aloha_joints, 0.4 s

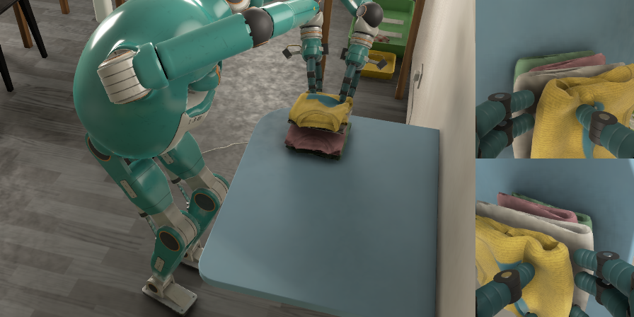R joints 147 -14 -97 53 101 -109 -17, 397 171 83, 37 -57 -73, -15 74 -66, 34, tips 0 -26 145, 12 24 146, -12 25 147. L joints 89 91 -60 112 -52 57 -48, 480 183 84, 4 -66 -75, 14 -74 66, 36, tips 0 27 145, 12 -26 146, -12 -25 146. Torso joints 371. Base. Camera 850 -1050 976, -37 65 -66, 87 49 0
[1.553, 1.590, -1.043, 1.955, -0.908, 0.993, -0.845, 0.28, 0.000, 0.027, 0.145, 0.012, -0.026, 0.146, -0.012, -0.025, 0.146, 2.558, -0.247, -1.691, 0.927, 1.757, -1.908, -0.299, 0.27, 0.000, -0.026, 0.145, 0.012, 0.024, 0.146, -0.012, 0.025, 0.147, 0.371, 0.000, 0.000, 0.000]

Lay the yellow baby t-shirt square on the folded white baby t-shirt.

[1.580, 1.588, -1.050, 1.954, -0.942, 1.036, -0.804, 0.19, 0.000, 0.020, 0.143, 0.012, -0.020, 0.146, -0.012, -0.020, 0.145, 2.558, -0.229, -1.669, 0.945, 1.757, -1.883, -0.280, 0.30, 0.000, -0.026, 0.145, 0.012, 0.032, 0.147, -0.012, 0.025, 0.147, 0.371, 0.000, 0.000, 0.000]
